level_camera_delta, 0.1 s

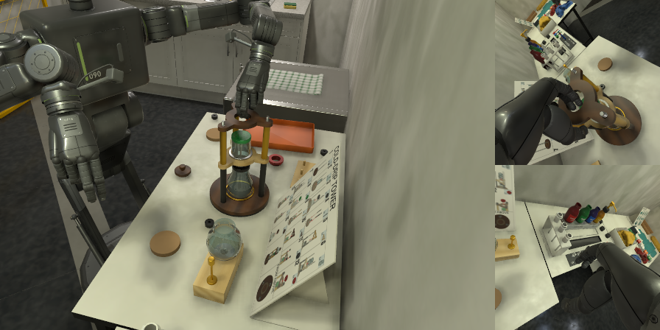R -279 461 533, 0 100 0, 45 0 -89, 69, tips 16 5 124, 21 90 125, 4 89 125, -10 40 66, -21 39 60. L 19 499 908, 3 100 2, 37 -3 93, 35, tips 10 -21 125, 21 -71 125, 4 -71 125, -10 -40 66, -21 -39 60. Base. Camera 803, 3 61 79, 100 -4 0

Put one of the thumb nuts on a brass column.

R500500500500500500499t500500500m500499501r500500500l500500500 L500496500500500500501t502501500i501498500m501497500r500500500l499500500 B500500500
